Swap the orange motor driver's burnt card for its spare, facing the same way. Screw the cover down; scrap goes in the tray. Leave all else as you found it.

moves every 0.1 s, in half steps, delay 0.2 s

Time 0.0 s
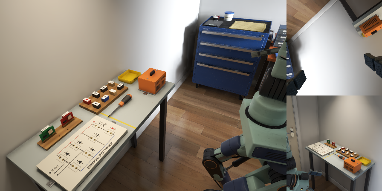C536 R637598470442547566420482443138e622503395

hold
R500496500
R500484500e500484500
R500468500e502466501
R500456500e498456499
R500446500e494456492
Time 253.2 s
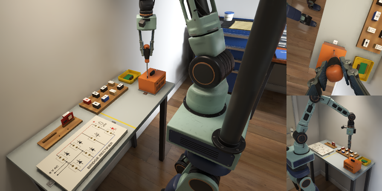C536 R497597486499600499400499499031e520487412

R500506500502586501500e480502491
R500506500501604503500
R498506499499604502500
R497506501499608502500
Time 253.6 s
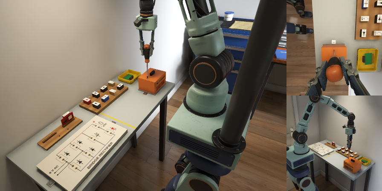C536 R497597486499600500412499547031e517487410

R498506499499608502500
R498506499502606501500e471508487
R498506499502604501500
R499508502500606500500
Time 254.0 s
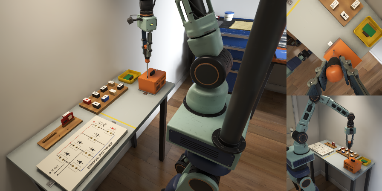C536 R497598486499600500471499596031e513488408

R499508502499606502500
R500508500501606503500e465514486
R500508500502608501500
R498508499500606500500
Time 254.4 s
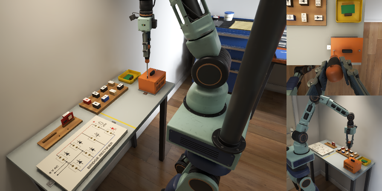C536 R497598486499600501547500588031e506491406

R500508500500606500500
R500508500500606500500e454526490
R500508500500606500500e449530490
R498508499500606500500e449534490
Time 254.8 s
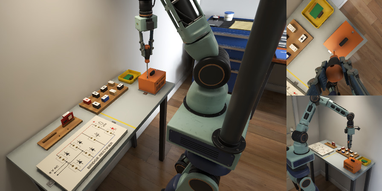C536 R497598486500600501596500529031e498495404

R498508499500606500500
R498508499500606500500
R498508499500606500500
R501508498500606500500e453542497
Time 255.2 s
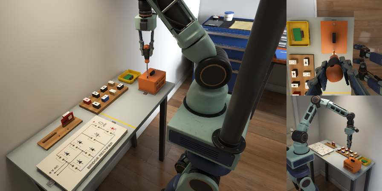C536 R497597486501600501592500461031e491500402

R501508498500608500500e452546498
R498508499498606499500e458546501
R498506499498598499500e464542501
R501498498500564500500
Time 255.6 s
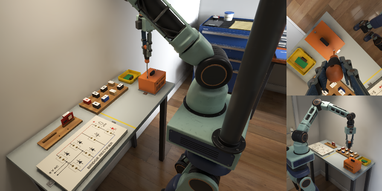C536 R497597486501600500538500408031e482507402

R501490498500516500500
R500488500499458497500
R500492500499412497500
R500498500500394500500e536460499
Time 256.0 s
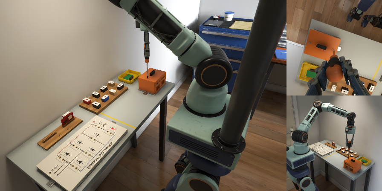C536 R497596486501600499516499401031e480510401

R500498500500390500500
R500498500500388500500
R500498500500390500500e543464502
R500498500500390500500
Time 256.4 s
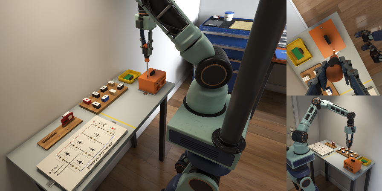C536 R497596486501600500583499444031e488501402

R498500499501390498500
R499500502501390498500
R502498501500390500500e542474510
R500498500500390500500
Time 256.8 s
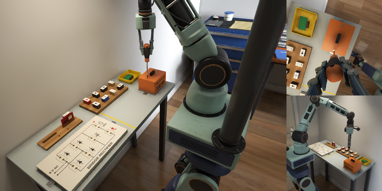C536 R497596486501600501597499524031e498494403

R500500500501388498500
R500500500501390498500
R500498500500390500500e533488510
R500498500500390500500
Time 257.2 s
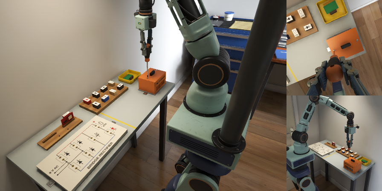C536 R497596486500600502557499582031e505491404

R500500500501388498500
R500500500501388498500
R500500500501390498500
R500498500500390500500
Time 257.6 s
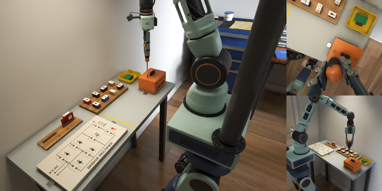C536 R497596486499600501477499597031e512488407

R500500500500388500500e516498509
R500500500501390498500
R498500499501394498500
R500500500500422500500
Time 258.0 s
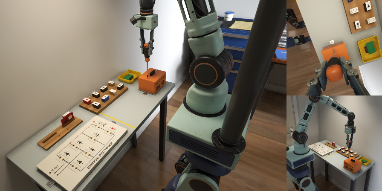C536 R497596486499600499408499539031e518487410

R502504501500452500500
R500512500500478500500
R500516500
R500512500
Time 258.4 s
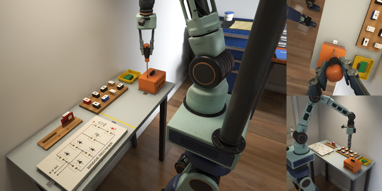C536 R497597486499600499400499499031e520487411

hold
hold
R500506500500544500500
R500506500500588500500
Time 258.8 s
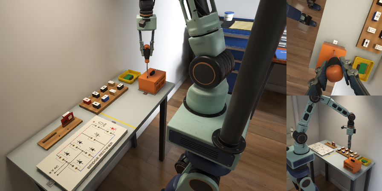C536 R497598486499600499400499499031e519487412

R500506500499604502500e476504489
R500506500499606502500
R498506499500606500500
R498506499500606500500
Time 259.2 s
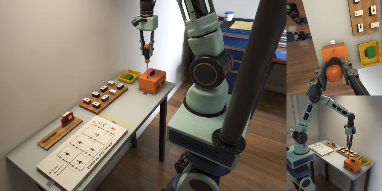C536 R497598486498600499423499564031e516488410

R500506500500608500500
R500508500499606502500e470510489
R500508500502608501500e465512486
R498508499500608500500e465512486
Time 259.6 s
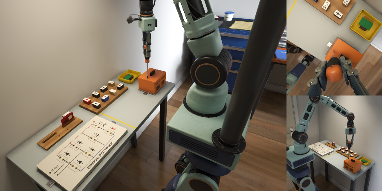C536 R497598486498600500490499600031e511489408

R500508500500608500500e464514488
R500508500500606500500e463518490
R500508500500606500500e459520488
R500508500500606500500e457522489
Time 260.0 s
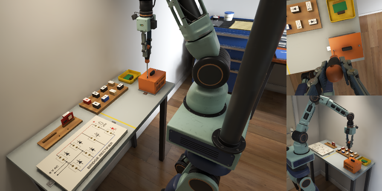C536 R497598486499600501564499577031e504492405

R500508500500608500500e454526490
R500508500500608500500e452530489
R498508499500608500500e451534491
R498508499500606500500e453536492
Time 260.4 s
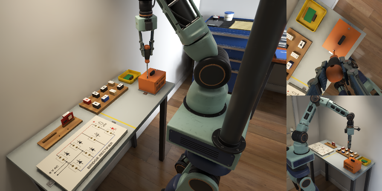C536 R497598486500600501600500509031e495497403

R498508499500606500500e452538494
R501508498500606500500
R500508500500608500500
R500508500498608499500
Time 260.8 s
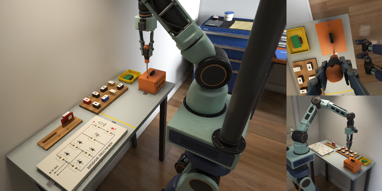C536 R497598486500600500577500437031e486504402

R498508499498606499500e456548500
R499506497501598498500e459546499
R499498497501562498500
R501490498499518497500
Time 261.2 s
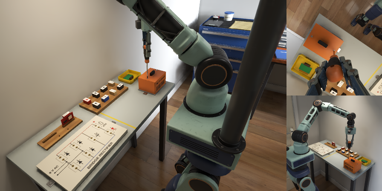C536 R497598486500600499520499402031e480510402

R500488500498460499500
R500492500500412500500
R500496500500392500500e537460497
R500498500501390498500
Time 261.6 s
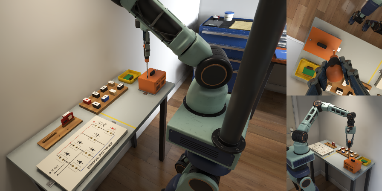C536 R497596486501600499534499406031e481508401

R500500500501390498500
R500498500500390500500e542462504
R500498500500388500500
R500500500501390498500
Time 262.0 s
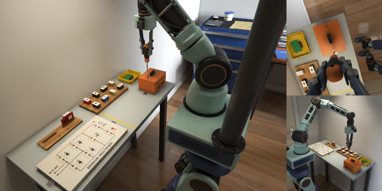C536 R497596486502600501588499453031e488502401

R500500500501390498500e544472509
R500498500498390499500
R500498500500390500500
R500498500500390500500e540480509
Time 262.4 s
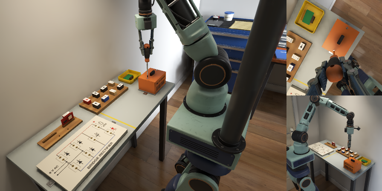C536 R497596486501600501594499534031e497495402

R500500500501388498500
R500500500501390498500
R502500501501390498500
R502498501500388500500
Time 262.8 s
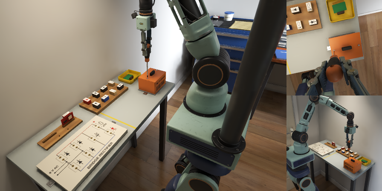C536 R497596486500600501539499592031e506490405

R500498500500388500500e524494511
R500500500501390498500
R498500499501390498500
R500498500501390498500
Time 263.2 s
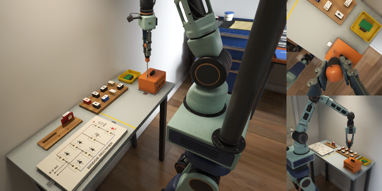C536 R497596486499600500448499586031e514488408

R500500500500388500500
R500502500500394500500
R500502500500422500500
R500502500500454500500
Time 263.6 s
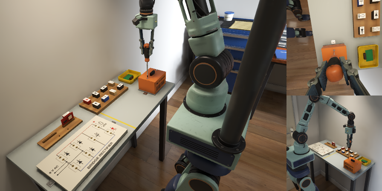C536 R497596486499600499402499521031e519487411

R500510500500478500500e493502501
R500516500
R498512499
hold
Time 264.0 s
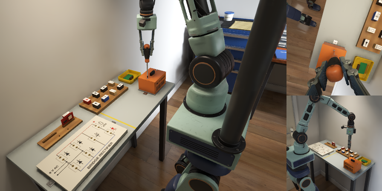C536 R497598486499600499400499499031e519487411

hold
R500506500500544500500
R500506500500588500500
R500506500500606500500
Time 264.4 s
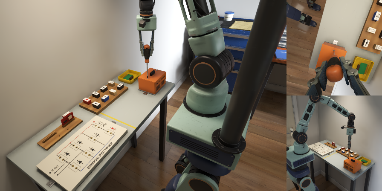C536 R497598486499600499400499502031e519487412

R500506500500606500500
R500506500499608502500e474506489
R500506500501608503500
R498506499500606500500
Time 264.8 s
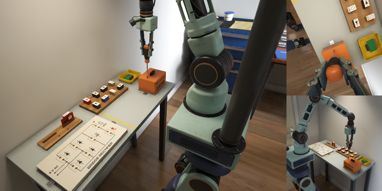C536 R497598486499600500429499571031e516488410

R500506500500608500500
R500506500500608500500e466512487
R500508500500608500500
R500508500500608500500
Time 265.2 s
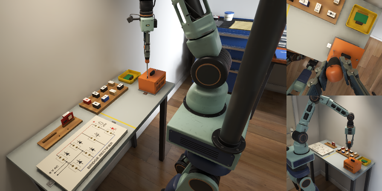C536 R497598486499600501510499600031e509490407

R500508500500606500500e459518488
R500508500500606500500e456520487
R500508500500608500500e455524488
R500508500500606500500e455526488
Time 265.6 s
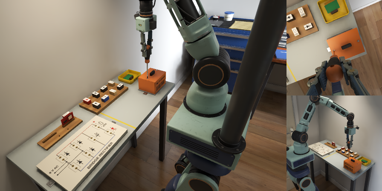C536 R497598486500600501577500563031e501493404

R501508498500608500500e454530490
R499508497500608500500e452534489
R499508497500606500500e453536492
R498508499498606499500e453538497
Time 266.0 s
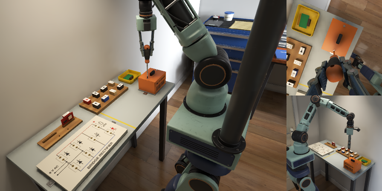C536 R497598486500600501600500499031e494497403

R500508500498608499500e454540499
R501508498500606500500e455542497
R501508498500608500500
R499508497499606497500
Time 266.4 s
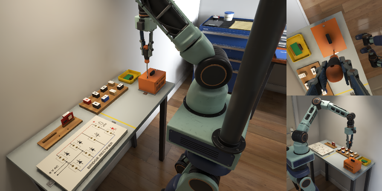C536 R497598486500600500563500422031e483506402

R498506499498600499500
R501498498498564499500e478528501
R501490498498518499500
R501488498499458497500
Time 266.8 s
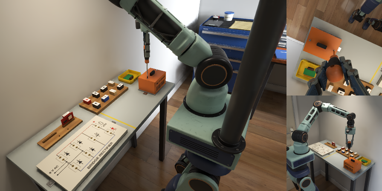C536 R497598486500600500506500400031e478512402

R500492500501412498500
R500496500500394500500e535460496
R500498500500392500500
R500500500501392498500
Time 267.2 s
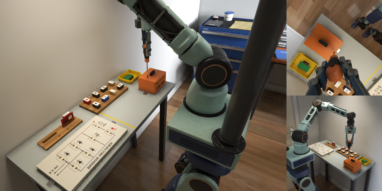C536 R497596486501600500553499415031e482507401

R502498501501390498500e543462502
R500498500500390500500
R499500502500388500500
R501500503501388498500e542470508
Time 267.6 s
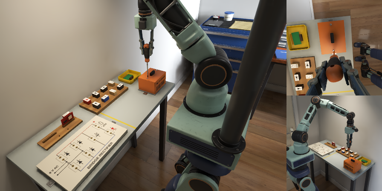C536 R497596485501600501598499482031e492499402

R500498500501390498500
R498498499500392500500
R500498500500390500500e541480512
R500500500500388500500
